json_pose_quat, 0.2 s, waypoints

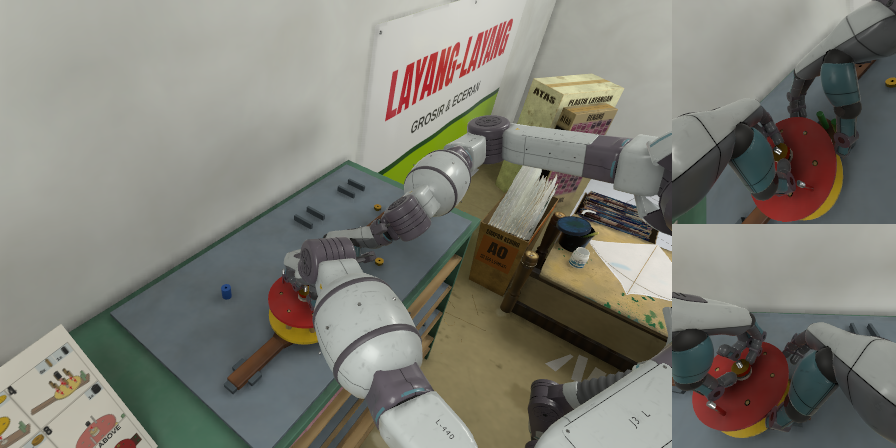R 760 126 916, 14 54 -83, 94 -34 -6, 98, tips 20 -2 153, 33 118 154, 9 115 154. L 782 204 925, 0 0 -100, -82 57 0, 14, tips 24 -34 133, 26 -80 135, 9 -55 93. Base. Camera 499 808 1677, 27 -73 -63, -92 -39 7
{"right": {"position": [0.760, 0.126, 0.916], "rotation": [0.189, -0.787, -0.544, -0.221], "gripper": 0.098, "thumb": [0.020, -0.002, 0.153], "index": [0.033, 0.118, 0.154], "middle": [0.009, 0.115, 0.154]}, "left": {"position": [0.782, 0.204, 0.925], "rotation": [0.000, 0.466, -0.885, 0.002], "gripper": 0.014, "thumb": [0.024, -0.034, 0.133], "index": [0.026, -0.080, 0.135], "middle": [0.009, -0.055, 0.093]}, "base": [0.000, 0.000, 0.000]}

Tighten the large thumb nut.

{"right": {"position": [0.760, 0.128, 0.916], "gripper": 0.096, "thumb": [0.022, -0.001, 0.153], "index": [0.034, 0.116, 0.154], "middle": [0.010, 0.115, 0.154]}, "left": {"position": [0.783, 0.205, 0.926], "gripper": 0.000, "thumb": [0.021, -0.042, 0.131], "index": [0.029, -0.073, 0.133]}}
